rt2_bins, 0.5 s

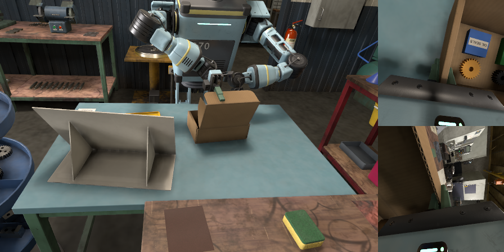R 573 -69 225, 97 6 -24, 24 0 97, 3. L 418 84 18, 42 2 -91, 6 -100 0, 9. Base. Camera 1365 -362 627, -83 18 -53, 18 98 6

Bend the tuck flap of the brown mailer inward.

0 104 126 143 124 200 129 163 128 128 129 129 128 127 185 128 128 128
